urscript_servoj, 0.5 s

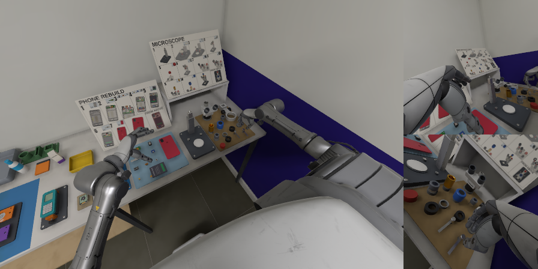R joints 1 54 -5 91 59 -50 -14, 551 -580 61, 2 -5 -100, 96 26 0, 23, tips 15 31 134, 26 70 135, 7 70 135, -11 43 72. L joints 11 15 -33 122 25 -47 25, 552 -31 222, 19 -65 -73, -80 33 -50, 104, tips 9 10 133, 25 -112 135, 7 -113 135, -11 -113 131. Torso joints 887. Base. Head -29 50. Camera 121 -40 742, 56 -31 -77, -49 -87 0
servoj([0.0261, 0.9380, -0.0944, 1.5812, 1.0375, -0.8795, -0.2517]) # right
rq_move(199) # right
set_thumb([0.015, 0.031, 0.134]) # right
set_index([0.026, 0.070, 0.135]) # right
set_middle([0.007, 0.070, 0.135]) # right
set_ring([-0.011, 0.043, 0.072]) # right
servoj([0.1843, 0.2549, -0.5812, 2.1271, 0.4321, -0.8170, 0.4367]) # left
rq_move(0) # left
set_thumb([0.009, 0.010, 0.133]) # left
set_index([0.025, -0.112, 0.135]) # left
set_middle([0.007, -0.113, 0.135]) # left
set_ring([-0.011, -0.113, 0.131]) # left
set_torso([0.887])
set_base([0.000, 0.000, 0.0000])
set_head([-0.5071, 0.8726])

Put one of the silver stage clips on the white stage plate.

servoj([0.0309, 0.9138, -0.1118, 1.5430, 1.0312, -0.8505, -0.2779]) # right
rq_move(204) # right
set_thumb([0.015, 0.033, 0.134]) # right
set_index([0.026, 0.069, 0.135]) # right
set_middle([0.007, 0.068, 0.135]) # right
set_base([0.000, 0.000, 0.0002])
set_head([-0.5045, 0.8730])
